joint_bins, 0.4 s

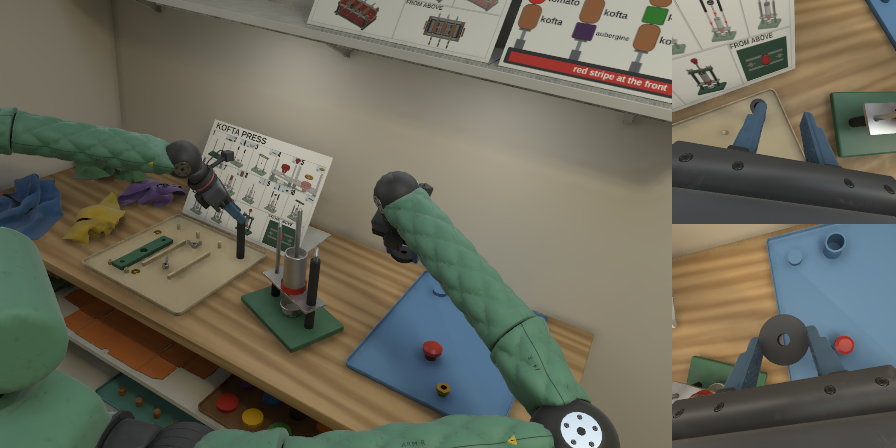R joints -22 103 47 118 87 -89 -123, 649 -527 220, 47 -18 -86, -36 -93 0, 51. L joints 124 26 -113 101 -70 39 14, 806 -111 158, 35 -54 -76, -84 -54 0, 41. Torso joints 384. Base. Camera -399 -463 843, 87 7 -48, 14 -98 11

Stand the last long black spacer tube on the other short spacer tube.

131 150 142 142 150 125 153 108 120 130 130 119 132 131 114 94 129 128 128 128
